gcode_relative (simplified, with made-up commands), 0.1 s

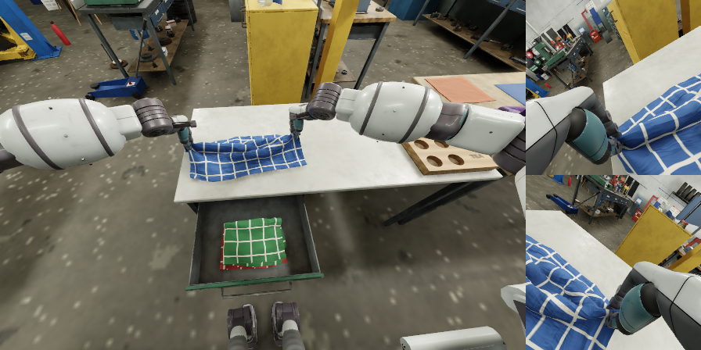R 739 -198 907, 1 0 -100, 99 15 1, 0, tips 21 44 154, 28 63 155, 8 62 155. L 721 255 904, 0 1 -100, -99 -12 0, 0, tips 20 -41 153, 30 -59 154, 5 -59 153. Base. Camera 179 -6 1444, 55 -5 -84, -9 -100 0

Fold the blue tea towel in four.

T1 G91 G1 X0.9 Y-2.0 Z5.6 A0.0 B0.0 C-0.5 S0.0
T2 G91 G1 X3.1 Y-0.2 Z5.6 A0.0 B0.0 C-0.5 S0.0
